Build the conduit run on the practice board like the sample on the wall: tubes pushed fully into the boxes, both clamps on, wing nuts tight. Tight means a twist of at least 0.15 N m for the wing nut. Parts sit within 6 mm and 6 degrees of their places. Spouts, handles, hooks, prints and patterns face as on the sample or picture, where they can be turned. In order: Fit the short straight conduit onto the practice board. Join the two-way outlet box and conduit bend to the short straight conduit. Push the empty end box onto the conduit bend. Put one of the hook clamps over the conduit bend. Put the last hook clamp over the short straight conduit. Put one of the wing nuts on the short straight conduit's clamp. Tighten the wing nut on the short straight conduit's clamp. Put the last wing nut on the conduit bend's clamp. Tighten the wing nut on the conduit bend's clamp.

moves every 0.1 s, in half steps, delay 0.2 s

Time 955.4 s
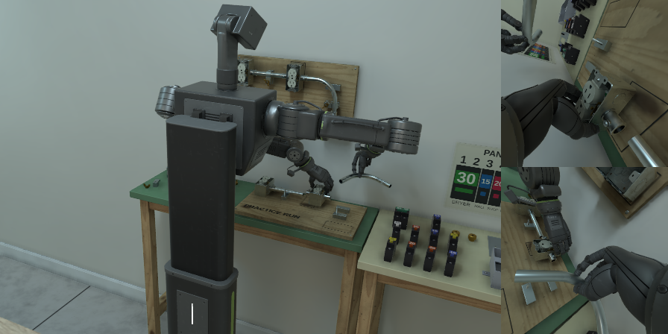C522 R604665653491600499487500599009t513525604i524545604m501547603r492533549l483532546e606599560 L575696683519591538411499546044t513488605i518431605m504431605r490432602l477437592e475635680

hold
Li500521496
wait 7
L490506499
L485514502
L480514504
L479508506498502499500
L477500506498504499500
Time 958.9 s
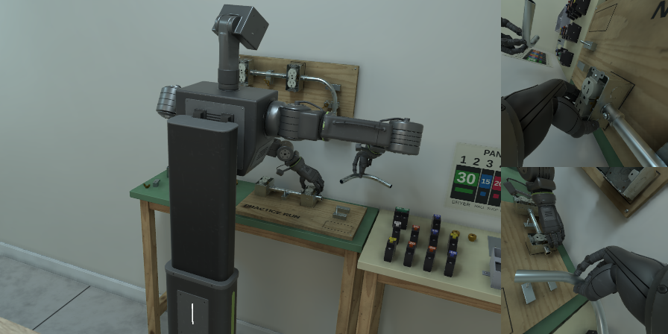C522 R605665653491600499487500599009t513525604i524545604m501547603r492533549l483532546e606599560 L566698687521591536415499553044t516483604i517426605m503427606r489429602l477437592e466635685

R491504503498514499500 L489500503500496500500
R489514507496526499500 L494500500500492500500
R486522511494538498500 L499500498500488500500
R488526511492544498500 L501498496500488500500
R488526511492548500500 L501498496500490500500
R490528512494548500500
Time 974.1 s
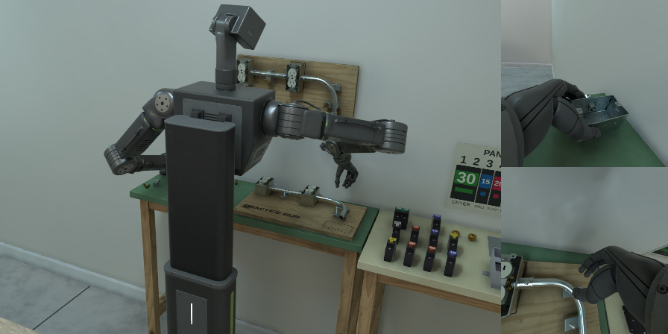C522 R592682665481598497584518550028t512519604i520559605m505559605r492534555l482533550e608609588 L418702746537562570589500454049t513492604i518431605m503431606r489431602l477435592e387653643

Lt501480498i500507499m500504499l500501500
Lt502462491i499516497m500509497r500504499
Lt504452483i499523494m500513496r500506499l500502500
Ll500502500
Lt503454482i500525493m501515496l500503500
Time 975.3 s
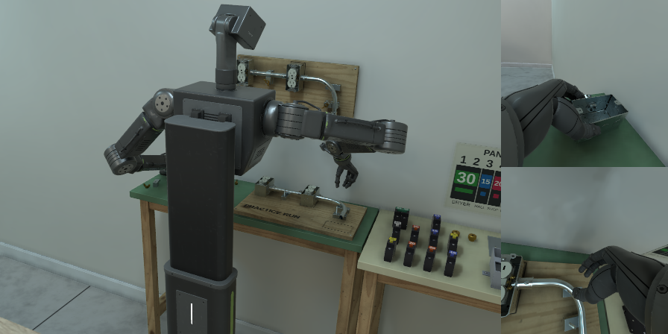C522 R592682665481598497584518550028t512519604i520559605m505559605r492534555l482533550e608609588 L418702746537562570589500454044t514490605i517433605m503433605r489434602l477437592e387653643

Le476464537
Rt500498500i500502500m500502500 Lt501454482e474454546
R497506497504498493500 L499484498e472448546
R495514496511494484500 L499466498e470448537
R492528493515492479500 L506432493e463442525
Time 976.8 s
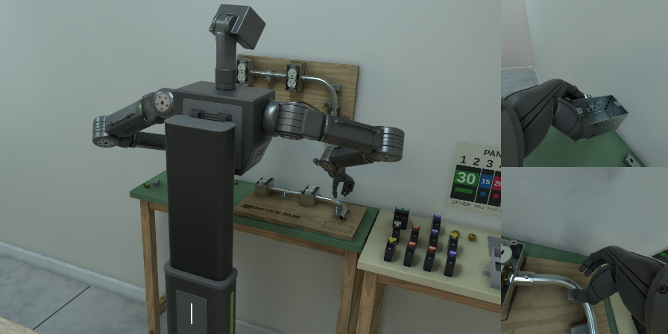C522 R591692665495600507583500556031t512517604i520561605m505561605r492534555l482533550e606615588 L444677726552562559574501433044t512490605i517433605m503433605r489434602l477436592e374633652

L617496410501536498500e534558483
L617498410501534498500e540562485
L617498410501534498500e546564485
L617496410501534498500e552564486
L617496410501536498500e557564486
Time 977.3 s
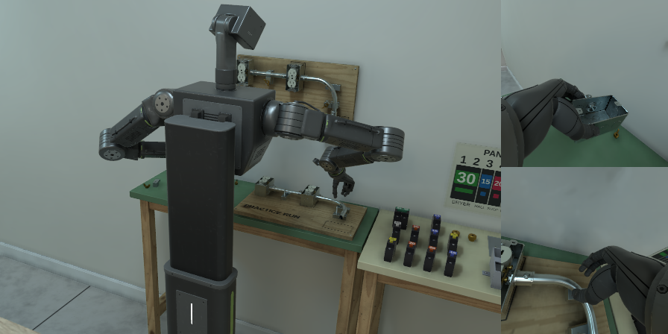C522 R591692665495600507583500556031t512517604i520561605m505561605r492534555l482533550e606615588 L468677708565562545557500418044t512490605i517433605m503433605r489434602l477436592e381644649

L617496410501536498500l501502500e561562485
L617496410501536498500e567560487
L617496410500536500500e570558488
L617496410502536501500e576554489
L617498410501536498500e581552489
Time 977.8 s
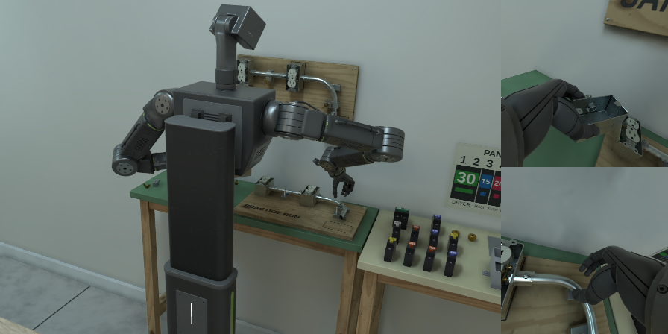C522 R592692665495600507583500556031t512517604i520561605m505561605r492534555l482533550e606615588 L491677689573562528536500407044t512490605i517433605m503433605r489433602l477436592e393657646

L617498410501534498500e583546489
L617496410501534498500e586544490
L617496410501536498500e590538493
L617496410501536498500e592534494
L616496412501536498500e595528495
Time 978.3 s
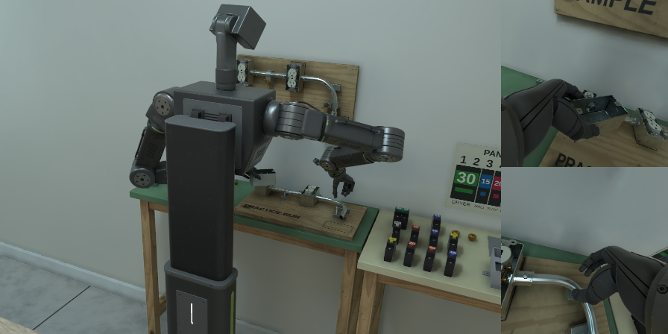C522 R592692665495600507583500556031t512517604i520561605m505561605r492534555l482533550e606615588 L513677673577562513516500401044t512490605i517433605m503433605r489433602l477436592e407665644

L614496411500534500500e597524496
L614496411500534500500e600518494
L616496412500536500500e602512495
L617496410501536498500e604506496
L616496412501536498500e604502496
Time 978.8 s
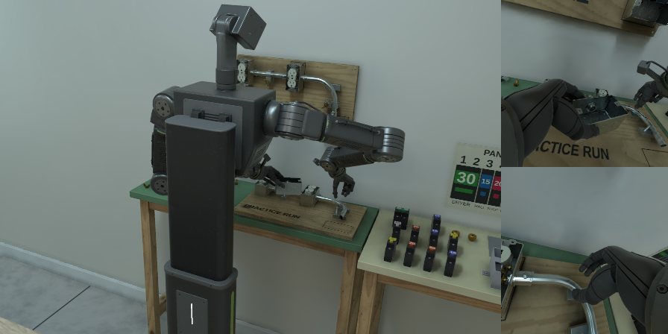C522 R592692665495600507583500556031t512517604i520561605m505561605r492534555l482533550e606615588 L536677655578562494493500400044t512490605i517433605m503433605r489433602l477436592e426671642

L616496412501534498500e606496494
L616502412501534498500e606490494
L616508412499534498500e609478512
L606526417498532499500e607468534
L593544428500528500500e600458549
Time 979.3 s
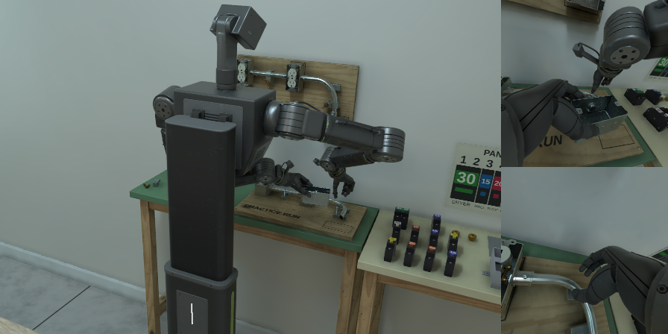C522 R592692665495600507583500556031t512517604i520561605m505561605r492534555l482533550e606615588 L560678636575562476469500405044t512490605i517433605m503433605r489433602l477436592e446671641

L566556449500520500500e579460549
L538556472e548472533
R496498499501500498500 L514542488500506500500
hold
hold
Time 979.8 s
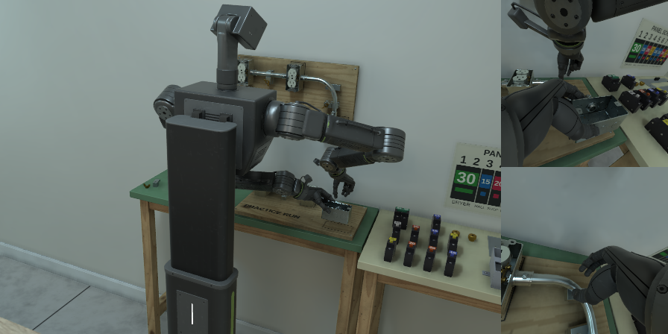C522 R592692665495600507583501556031t512517604i520561605m505561605r492534555l482533550e606615588 L576688624570562465455500411044t512490605i517433605m503433605r489433602l477436592e464665648

hold
hold
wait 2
R496498501
hold
hold
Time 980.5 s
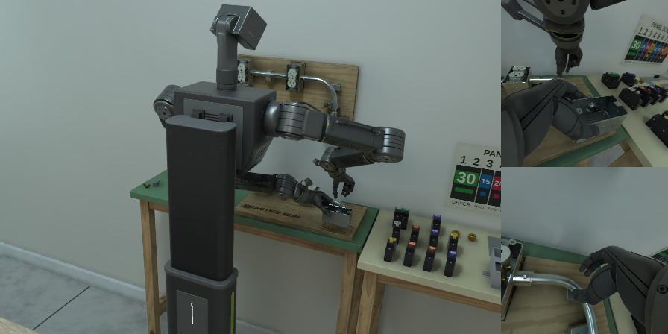C522 R592692665495600507583500556031t512517604i520561605m505561605r492534555l482533550e606615588 L576690624570562464454500411044t512490605i517433605m503433605r489433602l477436592e465664648

hold
R498516499 L496510501501500496500
R496532499 L496524501501498496500t503455482i500525494m500515497l500502500e501500498
R496544499 L496534501501498496500e502498501
R496542499 L496534499501498496500e507496504
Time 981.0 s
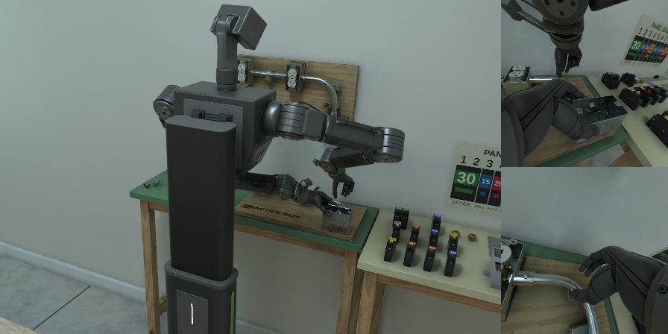C522 R592694665495600507583500556031t512517604i520561605m505561605r492534555l482533550e606616589 L576691624571561465455501411044t512490605i517433605m503433605r489433602l476436592e464665648

R498530499 L496522499e505496504
Le504498501
L496502499
hold
hold
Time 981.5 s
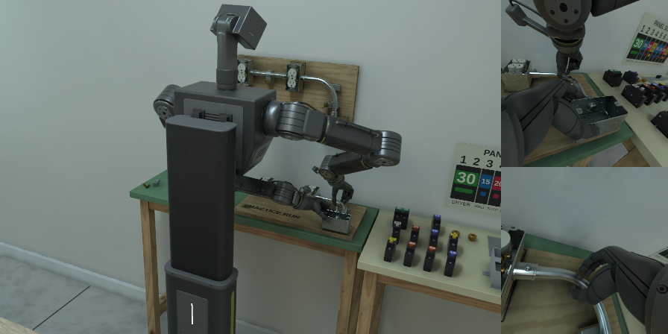C522 R592700665495600507583500556031t512517604i520561605m505561605r492534555l482533550e605619591 L576696624572560466455502410044t512490604i517433605m503433606r489433602l476436592e465664649

Rt500503500i500497500m500498500 L498498499
Rt500505500i500495500m500495500
hold
Rt500504500i500495500m500495500
Rt500503500i500495500m500495500
Rt500503500i500495500m500495500 Ll502503500
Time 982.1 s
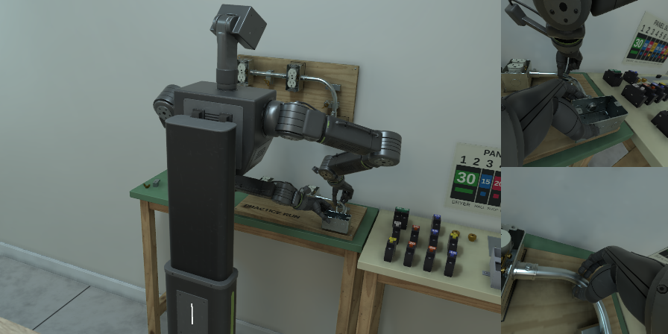C522 R592700665495600507583500556022t512522604i520556605m505556605r492534555l482533550e605619591 L576696624572560466455502410044t512490604i517433605m503433606r489433602l476436592e465664648

Rt500503500i500495500m500495500
Rt500503500i500495500m500495500
Rt500504500m500495500
R496498499t501504499i499497499m500498499
Rt502518494i498492497m500493496r500500498l500500499
Rt504529487i497486494m500487493l501500498
Rt504531485i497484493m499485492r500500497
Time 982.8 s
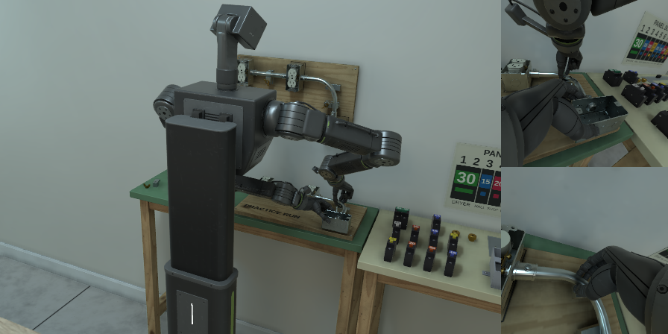C522 R592700665495600507583500556013t512525605i520550606m505550606r492534555l482533550e605619591 L576696624572560466455502411044t512490604i517433605m503433606r489433602l477436592e465664648

Rt504531485i497483493m499484492l501500498
Rr500500498l500500498
Rr500500498l500500498
Rt506532484r500500498l500500498
R501498496502502499500
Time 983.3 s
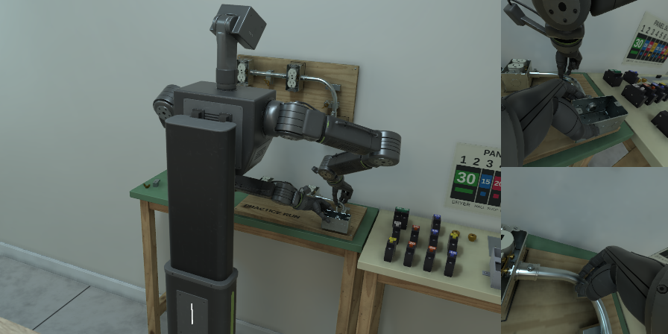C522 R591700665495600507583500556010t511526604i515549605m500548605r492534552l482533547e605619591 L576696624572560466455502410044t512490604i517433605m503433606r489433602l477436592e465664648

R501500498505502497500i502483493m504486493r500500498l500501498
hold
R499500498
Rt504532484i494486493m504486492r499501498l500501499
hold
hold
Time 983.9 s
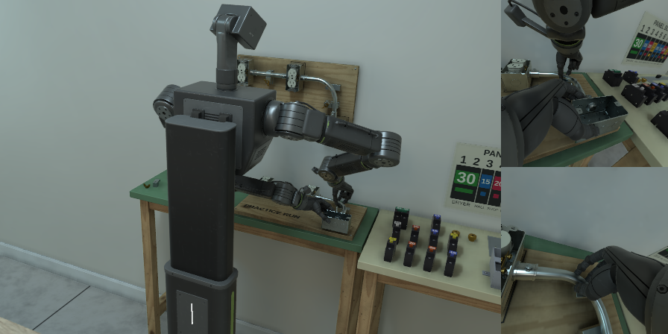C522 R592700665496599510583498555009t513526604i525547605m501548605r492534549l482534544e605619590 L576696624572560466455502411044t512490604i517433605m503433606r489433602l477436592e465664648

hold
Ri495484493m504485491r500501499l500501499 Li500521495l499500500
hold
Lm501515496
Rm501485492r500501500 Li500522495l501501500
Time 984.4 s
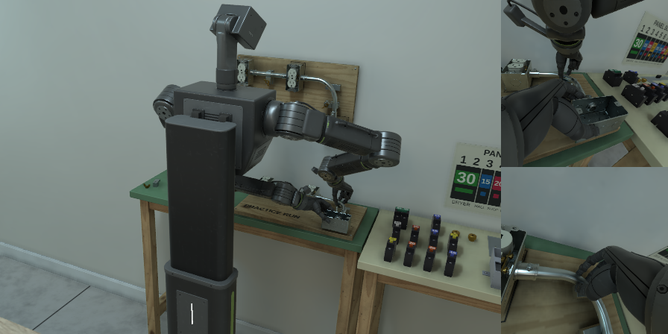C522 R591700665496599509583498555009t511527604i521549605m501549605r491535547l482535543e605619590 L576696624572560466455502411044t512490604i517433605m503433606r489433602l476436592e465664648

Ll502502500
Ll503502500
hold
Rt504531485m504484491
hold
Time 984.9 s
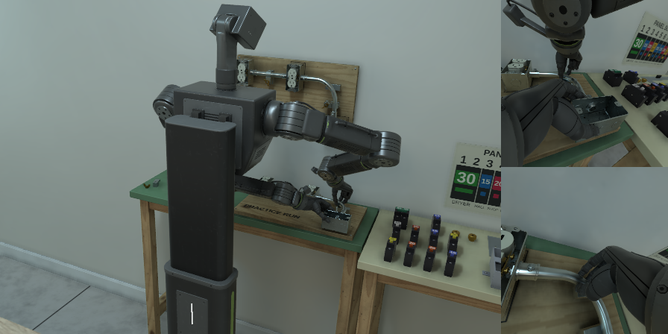C522 R591700665496599510583498555009t510527604i517549605m500549605r491536547l482536543e605619590 L576696624572560466455502410044t512490604i518433605m503433606r489433602l477435592e465664648

Ll499501500
Rm499486493 Ll498502500
Ll498503500
Ll499504500
Rm503484491 Ll501503500
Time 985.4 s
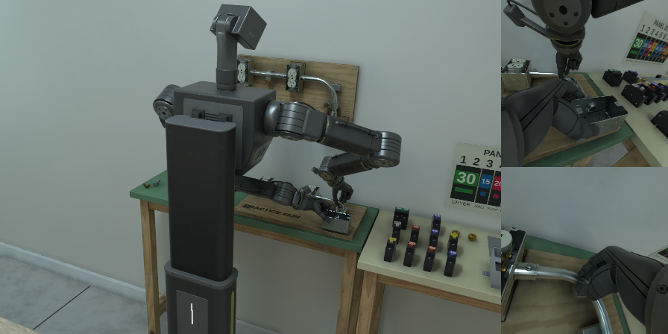C522 R591700665496599510583498555010t511527604i517549605m503549605r491536547l482536543e605619590 L576696624572560466455502411044t512490604i518433605m503433606r489433602l476436592e465664648

Ll503501500e506496508
Le513488520
Le520480531
L497504503501498498500
L495514509l501497500
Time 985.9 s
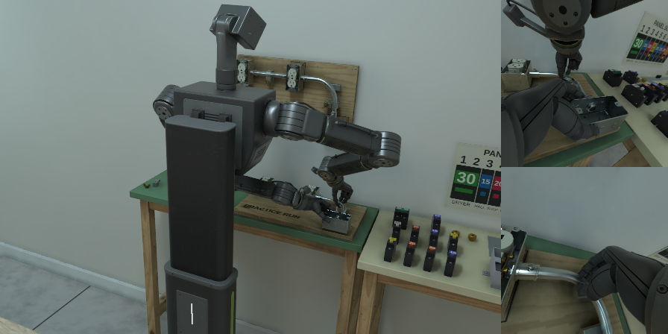C522 R591700665496599510583498555010t511527604i517549605m502549605r491536547l482536543e605619590 L576696624572560466455502410044t512490604i518433605m503433606r489433602l476438592e466664649

L497516511l501495500
L498512514502500499500l501494500e492506493
L502504515502498499500e495506490
R497500495 L504500516501494498500l501499500
R496500493 L506500516500492500500i500519496l500503500
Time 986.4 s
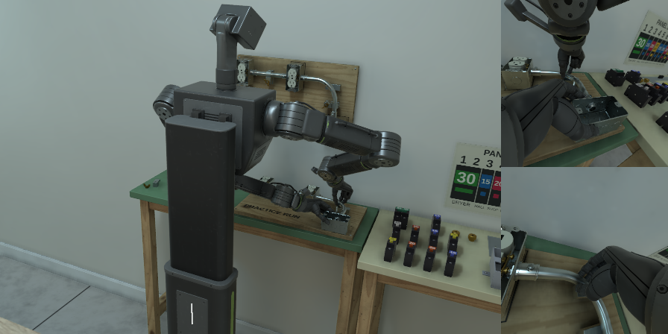C522 R591700665496599510583498555010t510527604i517549605m502549605r491536547l482536543e605619590 L576698626573560467456503410044t512490604i518433605m503433606r489433602l476433592e467662652

R495500490t503530485 L506498521500490500500
L504498520502490501500
hold
Rt502528486i499480491m502481490
hold
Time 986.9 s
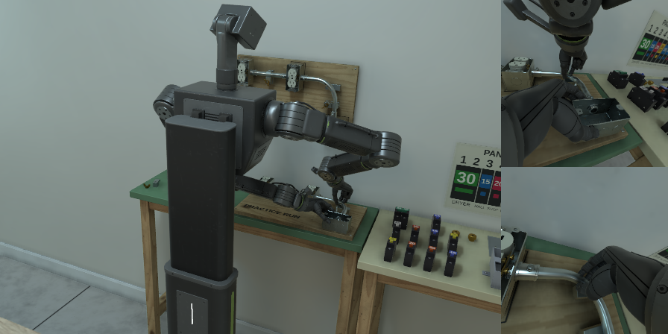C522 R591700665497599510583497555010t511529603i517551606m502551606r491536547l482536543e605619590 L577698628574560469459502409045t510492604i519436605m503435606r490434603l476435592e467663650

Rt502526487
Rm498481490
hold
L498500512502494499500e509496505
L500500515502492499500e513492506
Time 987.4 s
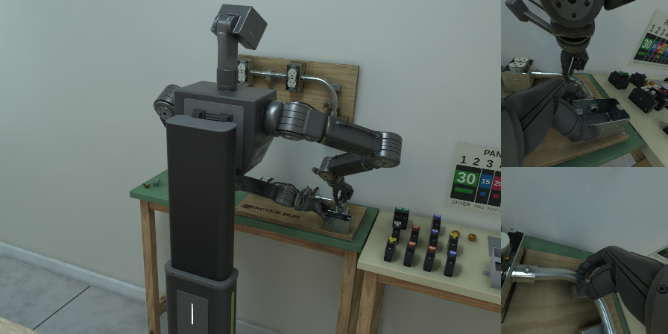C522 R592700665497599510583497555009t512529603i522551606m506552606r491536547l482536543e605619590 L578698629574560469460502408045t510492604i519436605m503435606r490434603l476435592e467663650

hold
hold
L496500513
Rt502525488i494479490m499479489
hold
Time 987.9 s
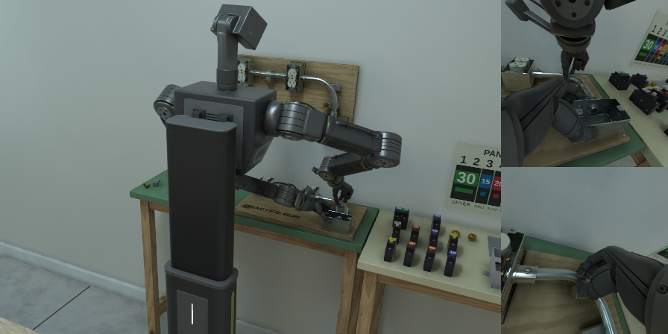C522 R592700665497599510583497555009t512530603i522551606m505553606r491536547l482536543e605619590 L578698629574559470461502408045t510493604i519436605m504435606r490434603l476435592e468662651

hold
R493500494 L494500507504496501500
R495500496 L492500500504498501500e495506490
R497500497 L488500492504502499500e489510486
L486500485502504499500e486514483
L485500479502506499500e484514483
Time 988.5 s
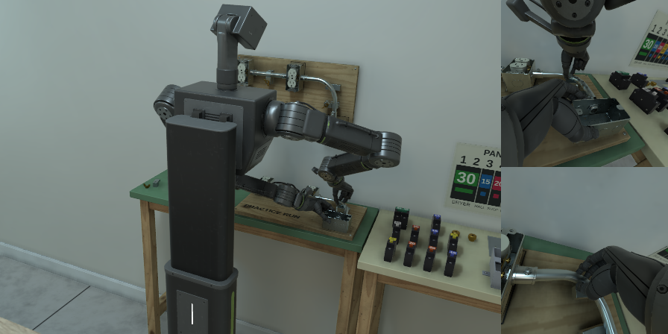C522 R592700665497599510583497555009t511529603i522551606m504552606r491536547l482536543e605619590 L577698629574560469460502408044t510492604i519436605m504435606r490434603l476435592e468662651

Rt504528486m500482490 L486500477502506499500e486512483
L489498480500506500500e490510484
L493498488e494506492
Le497502495
hold
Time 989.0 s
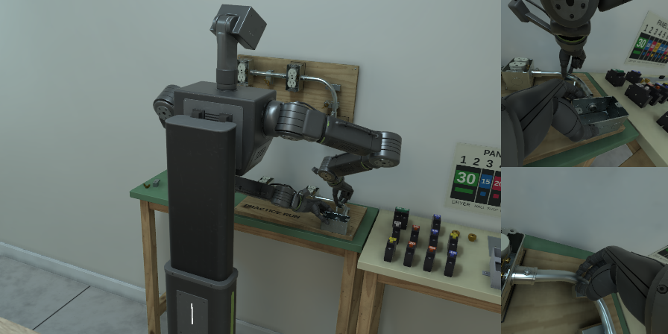C522 R592700665496599510583498555009t511527604i522548605m503550605r491536547l482536543e605619590 L575698625573560467457503410044t511490604i519433605m503433606r490433602l476435592e464665648

hold
Rt505530485
Le505496506
Le515486525
Le527472542
Le536462553
L504498499500498500500e539464539
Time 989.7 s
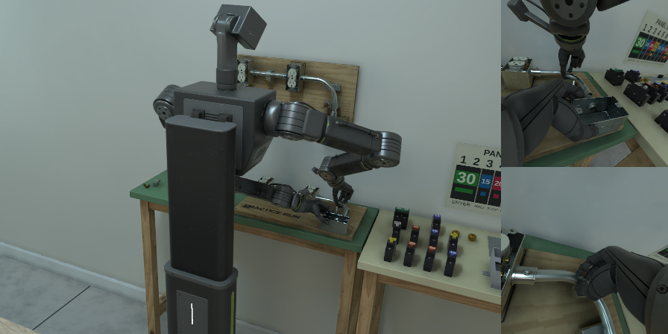C522 R592700665496599509583498555009t511527604i522548605m503550605r491536547l482536543e605619590 L575698625573560466456503410044t511490604i519433605m503433606r490433602l476435592e465664648

L513496500499496504500e534478510
L518496501497494503500e524492490
L515496507e511502484
L509496511498496501500e507502490
R494498498 L506496514500494500500e507496498
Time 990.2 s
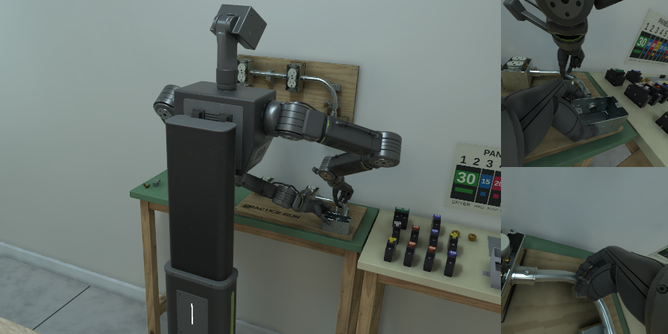C522 R592700665496599509583498555009t511527604i522548605m503550605r491536547l482536543e605619590 L577698625572561467458502409044t511490604i519433605m503433606r490433602l476435592e471659654

R493498496t506530485i495481490m501483490 L505496518500492500500e514492502
R492500493 L505498518500490500500e517488505
L503498518e515490505
Rt506528487i497480491 L500498515502492499500e511492503
R492500491 Le506496500
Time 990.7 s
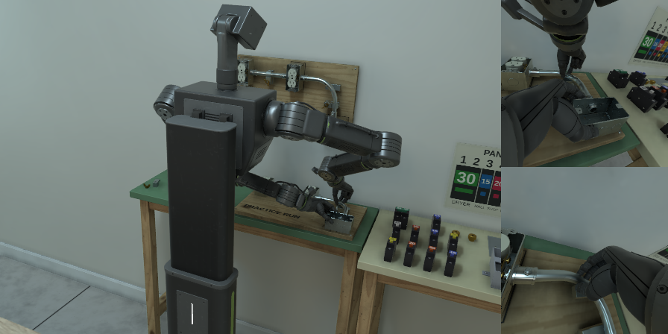C522 R592700665497599510583497555009t511528603i519550605m504551605r491536547l482536543e605619590 L579698627573561469461500408044t511491604i519434605m503434606r490433602l476435592e473659653

L497498510
Rt505526488i495477489m500479489
hold
hold
L498498514
L499498516502492501500e511492503
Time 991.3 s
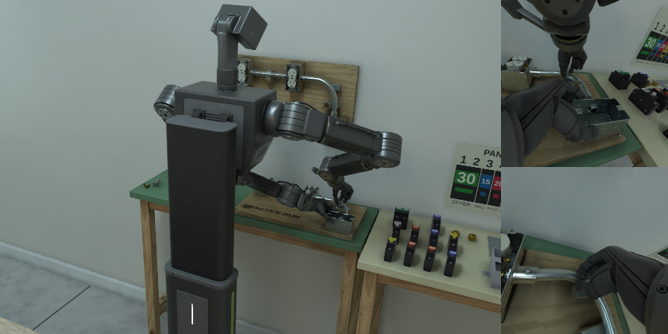C522 R592700665497599510583497555009t512530603i521551606m504553606r491536547l482536543e605619590 L580698628574561470463500407044t509492604i519435605m503434606r490433603l476435592e474658654

hold
hold
R490502491498500501500 L498498514504494499500
Rt505525488i495476488m499478488
hold
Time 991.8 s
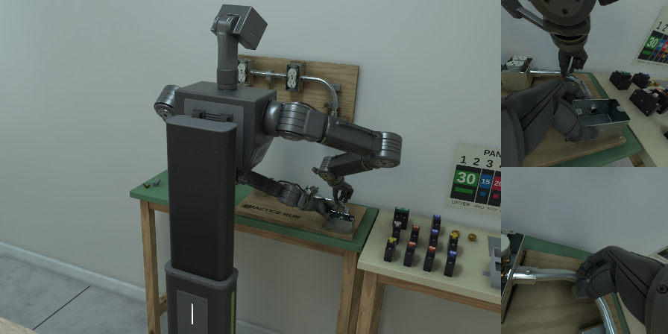C522 R592700665497599510583497555009t512530603i521551606m504553606r491536547l482536543e605619590 L580698628574561471464499407044t509492604i519436605m503435606r490433603l476435592e474657654

Rt504527486i496481492m499481491
R492500493 L493498508504496499500
R495500496 L491498502504498499500
R496500501 L487498494504502499500e491510489
L486498485502504499500e486516485
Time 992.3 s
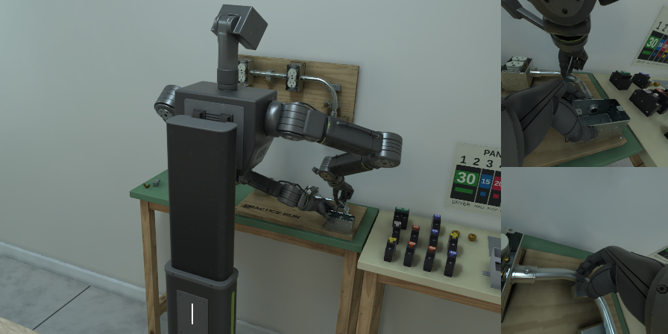C522 R592700665497599510583497555009t513531603i523552606m509554606r491536547l482536543e605619590 L580698628574561471464499407044t509492604i519436605m503435606r490433603l476435592e475657655

L483498480502506499500e482518484
L485498475501508498500e486516485
Rt504528485 L487498480e489512488
Le494506492
hold
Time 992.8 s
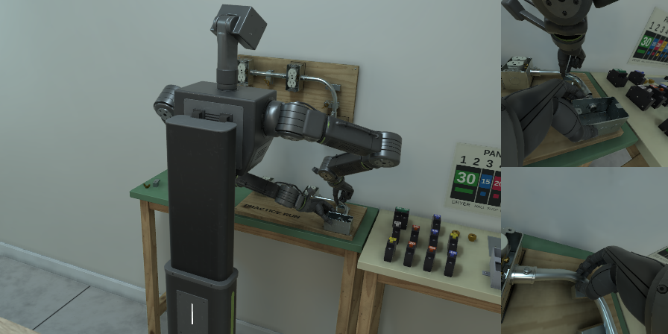C522 R592700665496600509583498555009t513529603i522551606m508552606r491536547l482536543e605619590 L578698625573561468460501409044t510490604i519434605m503433606r490432603l476435592e471660652

hold
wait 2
Le518484518
Rt505529484m496483491 L499496498e532468533
Re501496504 Le544452542
L501496502499498502500e540456533
